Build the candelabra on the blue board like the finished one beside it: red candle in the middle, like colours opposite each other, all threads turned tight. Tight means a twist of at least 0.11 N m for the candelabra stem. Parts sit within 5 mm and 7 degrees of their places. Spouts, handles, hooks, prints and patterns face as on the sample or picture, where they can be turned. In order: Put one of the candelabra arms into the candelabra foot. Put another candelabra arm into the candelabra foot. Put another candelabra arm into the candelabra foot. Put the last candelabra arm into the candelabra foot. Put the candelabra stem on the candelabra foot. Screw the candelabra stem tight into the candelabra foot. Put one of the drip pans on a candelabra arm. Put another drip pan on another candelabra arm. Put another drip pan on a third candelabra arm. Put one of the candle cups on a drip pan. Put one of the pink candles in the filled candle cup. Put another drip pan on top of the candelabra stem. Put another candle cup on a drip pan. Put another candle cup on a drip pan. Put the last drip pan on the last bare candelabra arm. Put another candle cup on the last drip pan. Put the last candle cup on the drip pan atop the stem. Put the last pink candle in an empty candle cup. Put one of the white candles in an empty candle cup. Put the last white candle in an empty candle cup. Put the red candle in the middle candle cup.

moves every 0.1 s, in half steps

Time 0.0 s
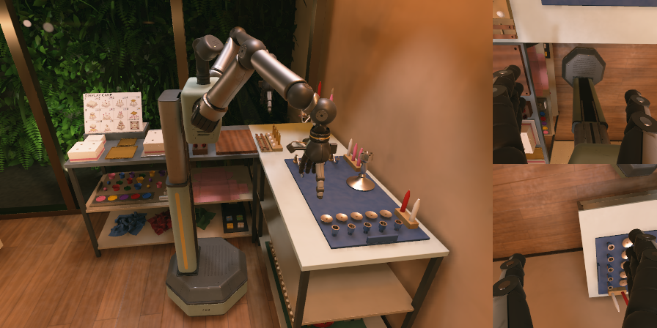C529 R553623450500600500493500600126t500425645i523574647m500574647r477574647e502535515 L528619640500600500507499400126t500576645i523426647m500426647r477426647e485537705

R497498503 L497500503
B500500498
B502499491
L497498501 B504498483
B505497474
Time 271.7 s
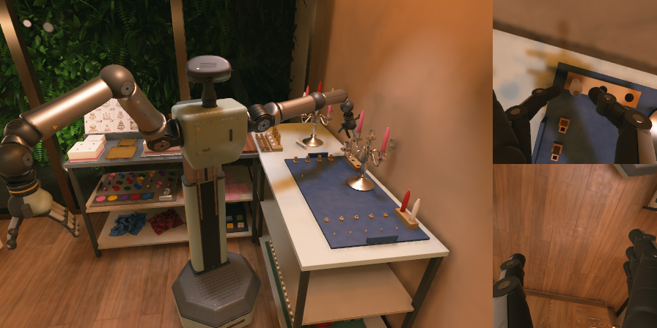C529 R360636400500600500589500545126t500425645i523574647m500574647r477574647e399549472 L670685679534593514532503405034t500527645i523397629m500475647r477398629e589609621

L497540503e500528504
L497534503e501520503
L496530500e499516502
L498526499t500499500m500502500e499512502
L497522501t500495500m500506500e499510502
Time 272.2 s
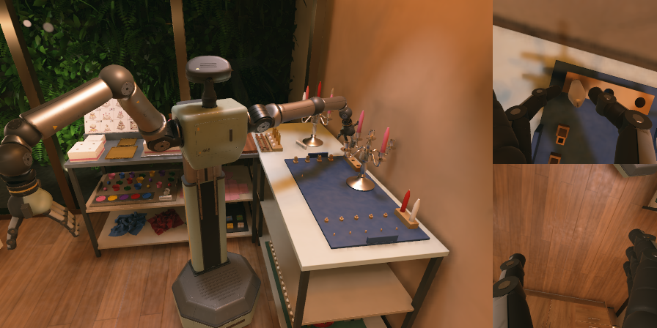C529 R360636400500600500589500545126t500425645i523574647m500574647r477574647e399550472 L670694679534593514532503405034t500527645i523397629m500475647r477398629e589614622

L497518501t500492500m500509500e500508500
L496510500t500489500m500511500e501506498
Lt500493500m500506500
L497498501t500495500m500505500
Lt500493497i500501501m500514494r500502502
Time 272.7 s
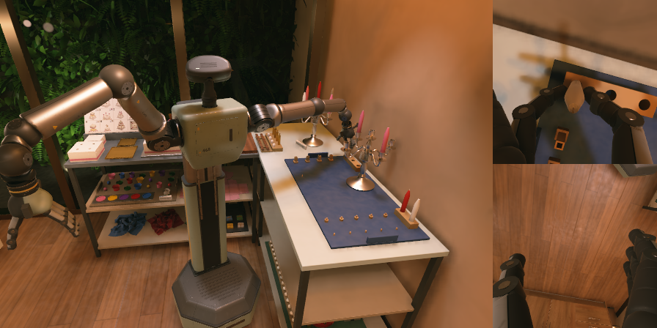C529 R360636400500600500589500545126t500425645i523574647m500574647r477574647e399549472 L670697679535593514532503405018t500519645i523397629m500483648r477398629e589616622

Lt500485493i500504504m500526487r500504504
Lt500480490i500508506m500532482r500506505
Li500507506r500506505
Lt500480490i500506505m500532482r500506505
L497494501t500480490i500507505m500533481r500506505
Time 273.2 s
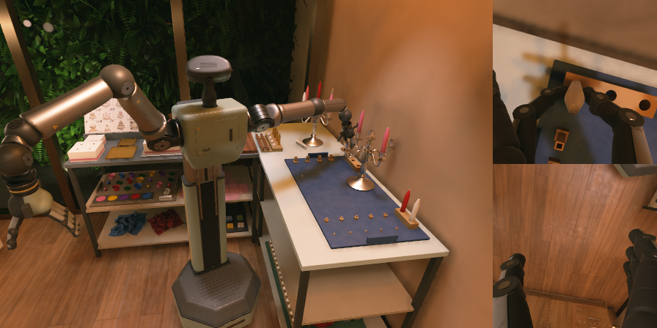C529 R360636400500600500589500545126t500425645i523574647m500574647r477574647e399549472 L670698679534593514532503405014t500517644i523405635m500485646r477404635e589616622

L497480501r500507505
L497464501
L498454499i500505503
L496454500i500505503r500504502
L483452504500498500500
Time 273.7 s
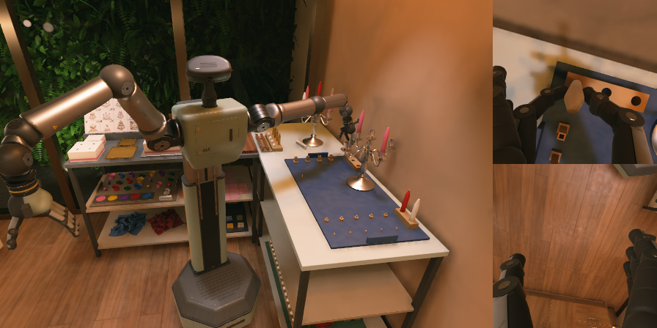C529 R360636400500600500589500545126t500425645i523574647m500574647r477574647e399549472 L670689679535593514532503405014t500517644i523414641m500485646r477412640e589612621

L470456506500494500500i500504502r500504502
L460454500500490500500r500505502
L450442486500480500500
L445428471500472500500i500503501r500505502
L442426455500466500500t500480491r500504502
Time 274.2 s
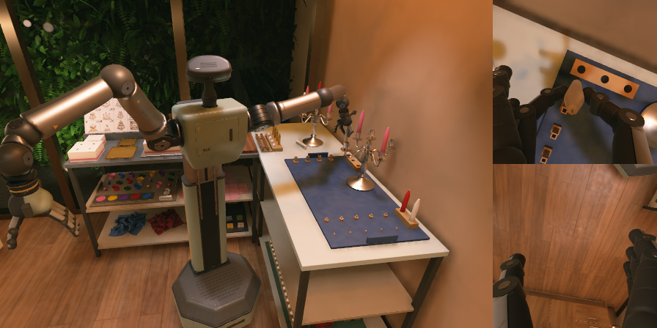C529 R361636400500600500589500545126t500425645i523574647m500574647r477574647e399549472 L659675677533593519545503411014t500517644i523418644m500485646r477419643e594596603

L446430446500464500500
L450432439499464502500i500503501
L454436436499464502500
L457438433500464500500
L461440428500464500500
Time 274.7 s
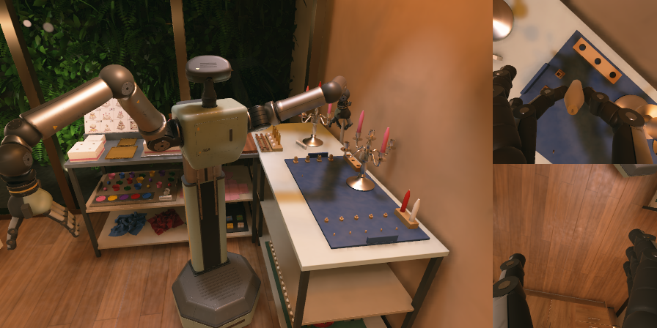C529 R360636400500600500589500545126t500425645i523574647m500574647r477574647e399549472 L646658660525592529572502431014t500517644i523422645m500485646r477422645e593583575

L464440425499462502500
L465442421499462502500
L467446422499464502500
L470446420498462499500e457466426
L472446419498462499500
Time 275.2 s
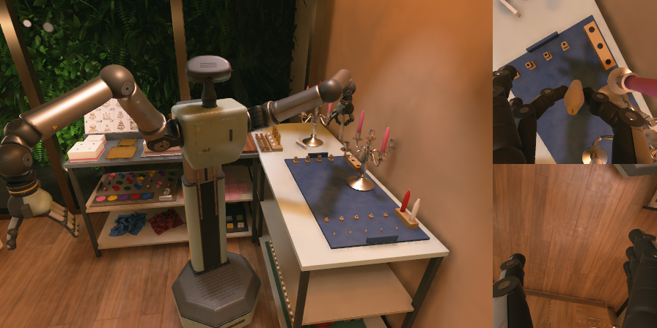C529 R360636400500600500589500545126t500425645i523574647m500574647r477574647e399549472 L637644638513593535591502459014t500517644i523422645m500485646r477422645e584575552

L476448416499464502500
L478454417499464502500
L481454414500464500500
L485458415499464502500
L490460413499464502500
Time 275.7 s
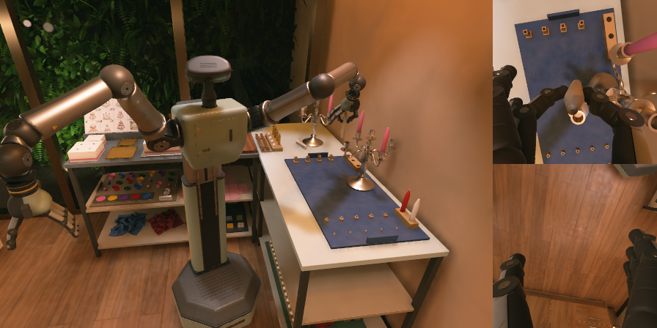C529 R360636400500600500589500545126t500425645i523574647m500574647r477574647e399549472 L631631613501593538600502493014t500517644i523422645m500485646r477422645e571567539

L495466415500470500500
L503474424500478500500
L513486443497486501500
L516496468497494501500
L511502489
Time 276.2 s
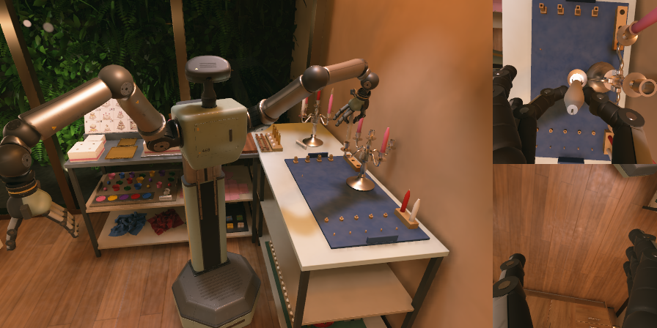C529 R360637400500600500589500545126t500425645i523574647m500574647r477574647e399549472 L632625595493593537599503511014t500517644i523422645m500485646r477422645e565560539

hold
hold
hold
hold
hold
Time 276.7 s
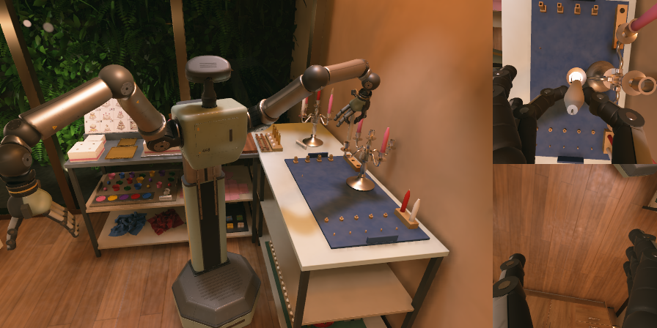C529 R360636400500600500589500545126t500425645i523574647m500574647r477574647e399549472 L632626595493593537599503511014t500517644i523422645m500485646r477422645e565560539

L500500504
hold
hold
hold
L499502508499500502500
L501504515500500506500
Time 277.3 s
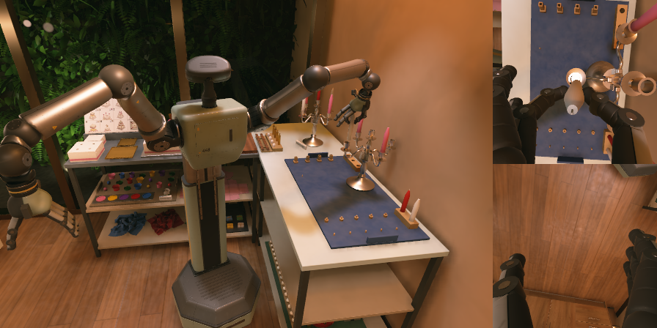C529 R360637400500600500589500545126t500425645i523574647m500574647r477574647e399549472 L633626595493593537599503511014t500517644i523422645m500485646r477422645e565560540

L503508516499500508500
L501512513498500506500
L500514506
L497512501
L496512500
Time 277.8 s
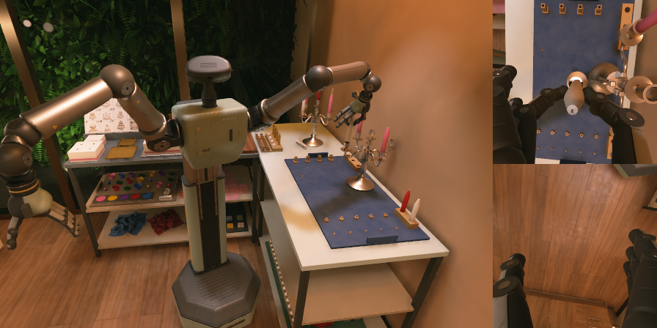C529 R360636400500600500589500545126t500425645i523574647m500574647r477574647e399549472 L633630597489593536599508511014t500517644i523422645m500485646r477422645e568561542

L497512501
L499516502
L499520504
L497522503
L497526501
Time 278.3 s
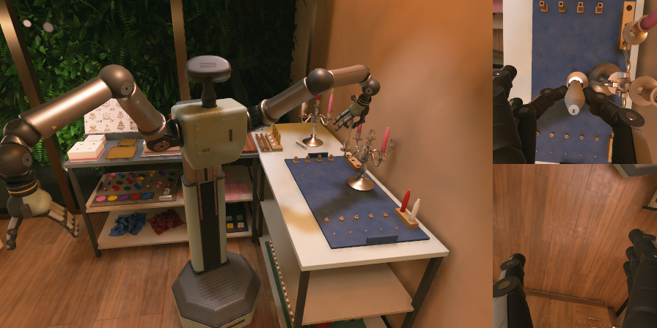C529 R360636400500600500589500545126t500425645i523574647m500574647r477574647e399549472 L633634597489593536599507511014t500517644i523422645m500485646r477422645e569564540

L499530502
L500530504
L500522504
hold
hold
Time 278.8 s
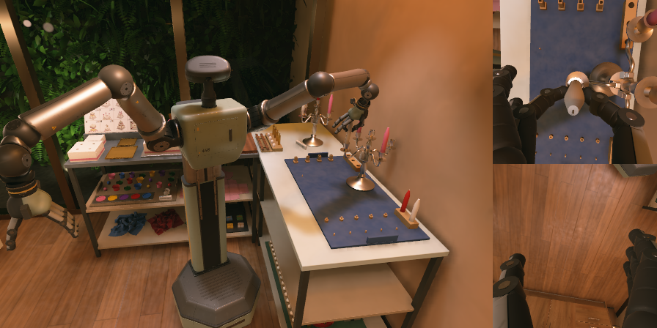C529 R360637400500600500589500545126t500425645i523574647m500574647r477574647e399549472 L633638597489593536599507511014t500517644i523422645m500485646r477422645e570566539

L500508504t500485494m500526487
L501506503t500495498m500510497
Lt500501500m500500501
Lm500499500
Lt500501500
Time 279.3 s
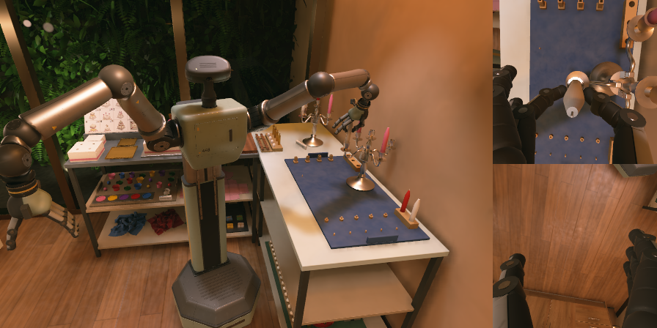C529 R360637400500600500589500545126t500425645i523574647m500574647r477574647e399549472 L633638597489593536599508511018t500519644i523422645m500483647r477422645e570566539

L499498504m500500499
L499480504t500503500m500498499
L497460503t500508500i500492496m500493499r500492496
L497446503t500510501i500486492m500491500r500485491
L497438503t500506500i500486492m500494500r500484490
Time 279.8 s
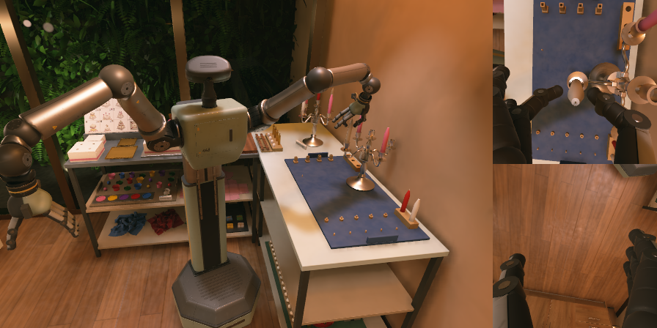C529 R360636400500600500589500545126t500425645i523574647m500574647r477574647e399549472 L633629597489593536599507511033t500526645i523413640m500476646r477412640e569562541

L499436504t500502500i500487492r500485490
L499440497i500490493r500489492
L496464477499496502500i500491494
L492492452496492500500i500494495r500496497
L500510436492482499500i500496497
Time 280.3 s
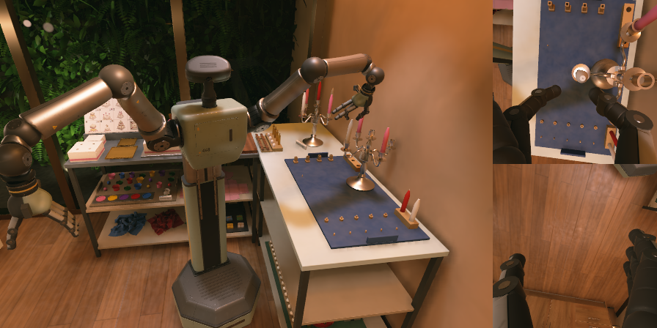C529 R360636400500600500589500545126t500425645i523574647m500574647r477574647e399549472 L632620590488593533598508516035t500527644i523399631m500475646r477398630e564554547

L514520428488472498500i500498498r500499499
L523524434487468495500i500499499
L524526441485468494500r500500499
L525526439485466494500i500497497r500498498
L525526439486466493500r500498498
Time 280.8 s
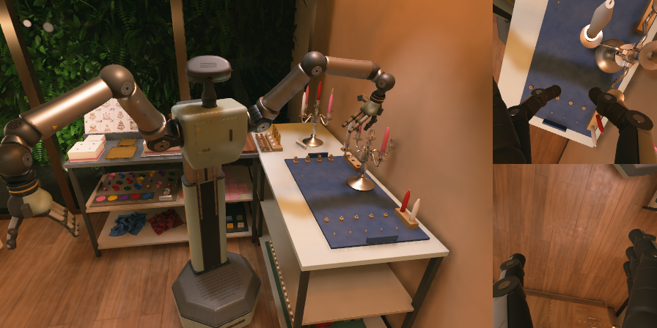C529 R360636400500600500589500545126t500425645i523574647m500574647r477574647e399549472 L638627571484597517589507544035t500527644i523400632m500475646r477401632e566551560

L525528439486466491500
L527528440486468491500
L528528442487468489500
L529530445487466489500r500497498
L529530445490466488500
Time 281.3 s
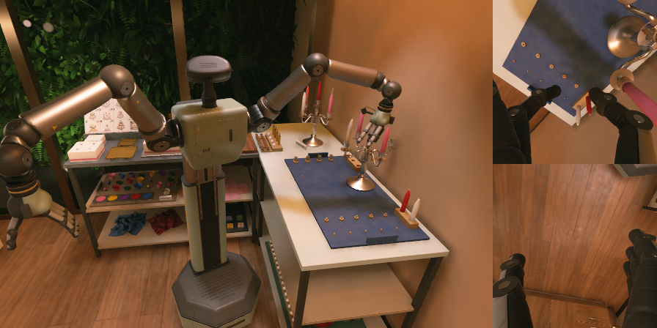C529 R360636400500600500589500545126t500425645i523574647m500574647r477574647e399549472 L646635554490600501572507570035t500527644i523400631m500475646r477401632e570553564

L531532445490468488500r500496496
L532532444490468486500r500497497
L531532445490466486500
L530532447493466485500
L532534448493466485500
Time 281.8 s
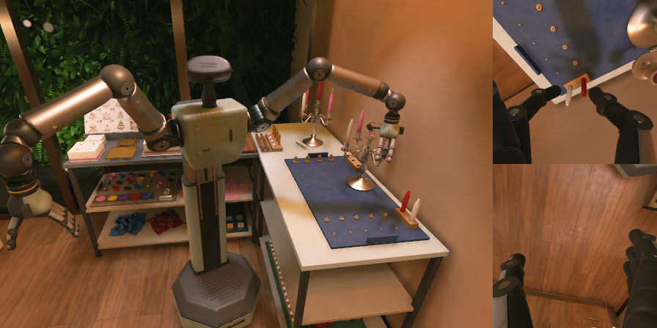C529 R360636400500600500589500545126t500425645i523574647m500574647r477574647e399549472 L656645538505600492546505588035t500527644i523400631m500475646r477398629e572556560

L534534449495468485500
L535536451496468483500
L535538451496466483500
L537538452497466484500
L538538455498468482500
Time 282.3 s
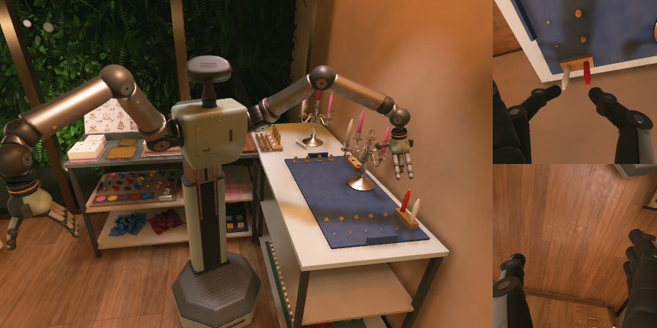C529 R360636400500600500589500545126t500425645i523574647m500574647r477574647e399549472 L666656523521597492517504599035t500527644i523400631m500475646r477398629e574562551

L539538457498468482500e508546443
L541540460500468483500e509558435
L542544462502468484500e511564442
L544546467502466484500e514572450
L547548473504466484500e519580460
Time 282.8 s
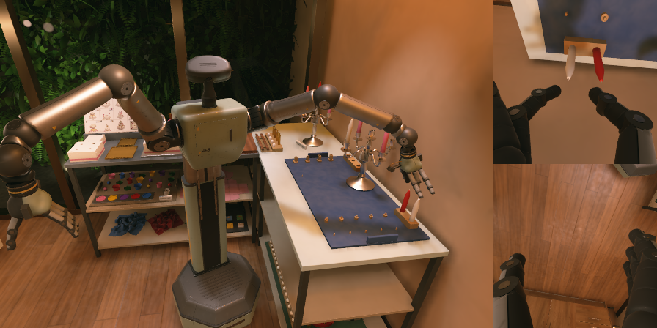C529 R360637400500600500589500545126t500425645i523574647m500574647r477574647e399549472 L678668513536593503485503599035t500527644i523400631m500475646r477398629e577578536

L549552482504470484500e526584476
L551556494503476486500e533592491
L541546505501486492500
L528530510501494496500
L512512509
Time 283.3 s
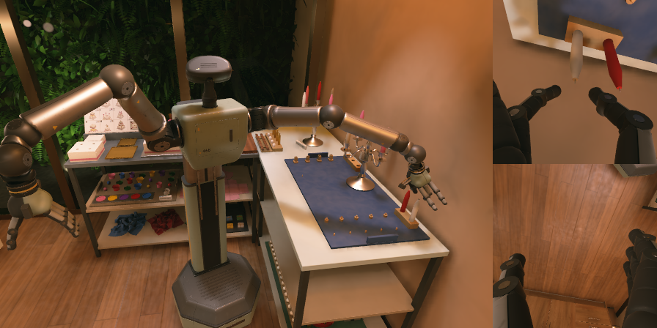C529 R360636400500600500589500545126t500425645i523574647m500574647r477574647e399549472 L690680512542590511470502595035t500527644i523400631m500475646r477398629e584597534

hold
L496496500
hold
hold
hold
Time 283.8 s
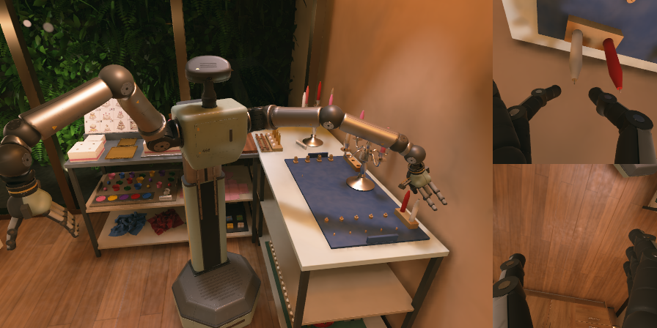C529 R360636400500600500589500545126t500425645i523574647m500574647r477574647e399549472 L690680512542590511470502596035t500527644i523400631m500475646r477398629e584598535

L499514497
L498528495
L499538497
L500538500
L497540501
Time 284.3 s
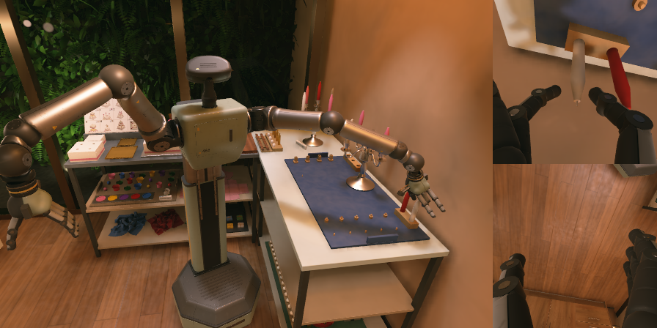C529 R360636400500600500589500545126t500425645i523574647m500574647r477574647e399549472 L690690511542590511470502596035t500527644i523400631m500475646r477398629e586604534

L497538501
L497534503
L497530503i500498498m500501500
L497524501t500496500m500504500
L497518501t500492500m500508500
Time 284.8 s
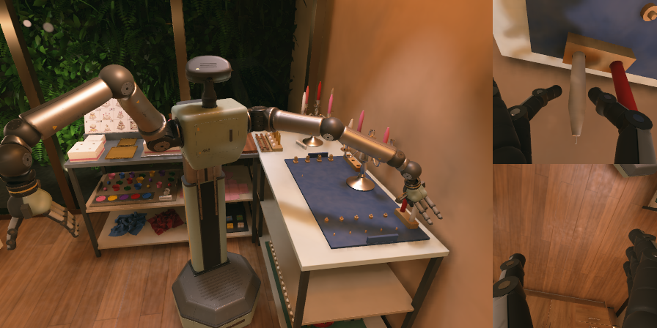C529 R360636400500600500589500545126t500425645i523574647m500574647r477574647e399549472 L690698511542590511470502595031t500526644i523400632m500477646r477398629e587611535

L497510501t500489500m500510500
hold
Lt500495499i500498498m500508498r500501501
Lt500488495i500501500m500519491r500505504
Lt500481491i500503503m500531484r500506505
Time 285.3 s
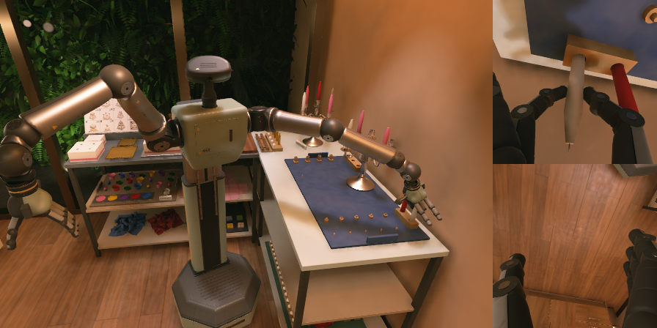C529 R360636400500600500589500545126t500425645i523574647m500574647r477574647e399549472 L690699511542590511470502595016t500518644i523403634m500485646r477400631e587613535

Lt500480490i500505504m500531483r500506505
Lt500479490i500505504m500531483r500506505
Li500505504r500507505
Li500504503r500507505
Li500503502r500507504
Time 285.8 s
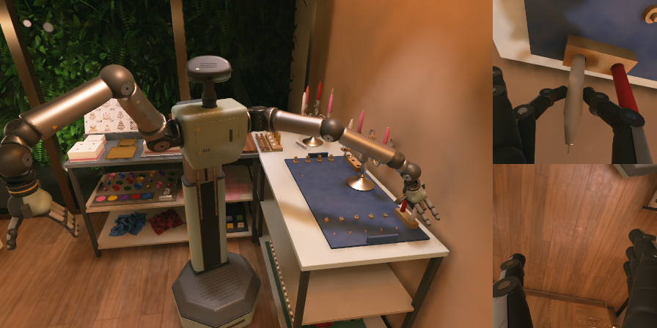C529 R360636400500600500589500545126t500425645i523574647m500574647r477574647e399549472 L690699511542590511470502595014t500517644i523409639m500485645r477410639e587613535

L497496503r500507504
L495494502r500507504
Li500501501r500507504
L497496501
hold
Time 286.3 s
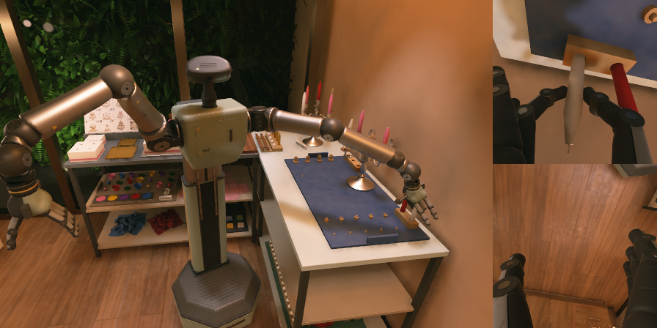C529 R360636400500600500589500545126t500425645i523574647m500574647r477574647e399549472 L690699511542590511470502595014t500517644i523412641m500485645r477419644e587612535

Lr500503501
L497488503
L497472503
L496458500
L495454502
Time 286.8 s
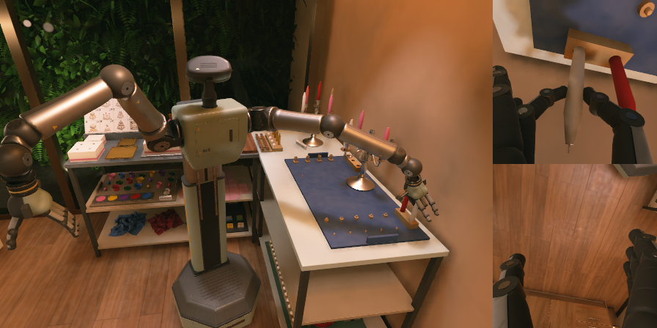C529 R360636400500600500589500545126t500425645i523574647m500574647r477574647e399549472 L690693511542590511471502596014t500517644i523413641m500485645r477422645e586608534

L497446497
L496432488
L496416488500502500500
L496402499500504500500
L497394518500506500500
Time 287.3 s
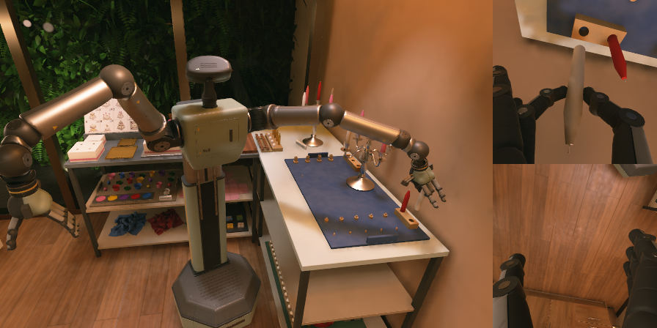C529 R360636400500600500589500545126t500425645i523574647m500574647r477574647e399549472 L690672509543590510473502596014t500517644i523413641m500485645r477422645e584596534

L498396540500508500500
L500404558500508500500
L501416571500506500500
L502424582499506502500
L501434588499508502500e497458537
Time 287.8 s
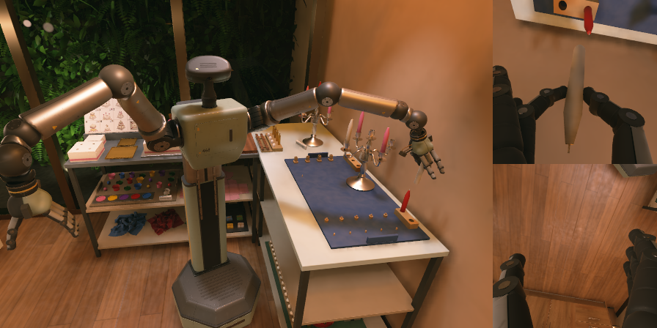C529 R360636400500600500589500545126t500425645i523574647m500574647r477574647e399549472 L690648526543590506480503598014t500517644i523413641m500485645r477422645e580577542

L504442593500508500500
L503446595500506500500
L503450599500506500500
L503456601500508500500
L503460606500508500500
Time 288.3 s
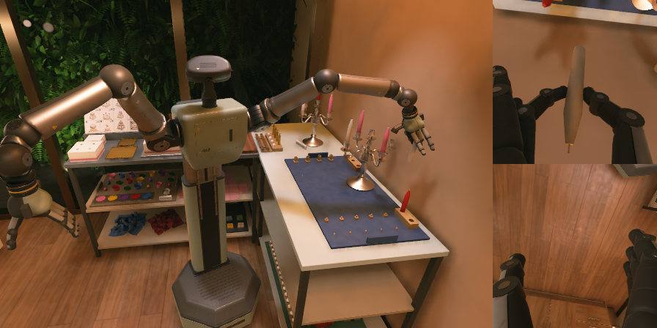C529 R360636400500600500589500545126t500425645i523574647m500574647r477574647e399549472 L692634553544590503488503599014t500517644i523413641m500485645r477422645e579567555

L503464606500508500500
L503468606500508500500
L503470606500506500500
L503474606500506500500
L503476606500508500500
